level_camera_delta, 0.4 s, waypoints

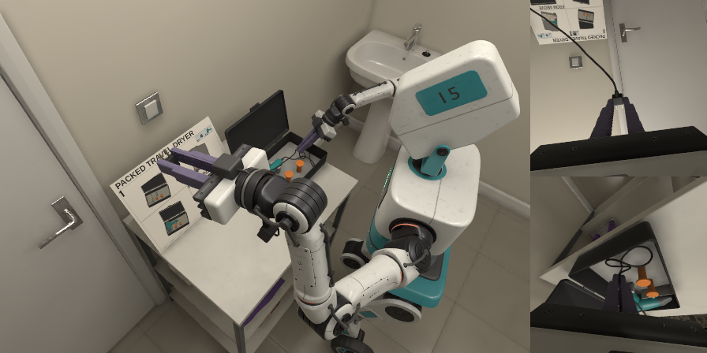R 170 1036 987, -57 81 -14, 20 -3 -98, 4. L -155 457 402, -82 24 52, -54 0 -84, 23. Base. Camera 1106, 2 78 63, 100 -2 0

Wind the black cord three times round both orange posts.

R506490504496467513497 L530510470500499500477 B500500500
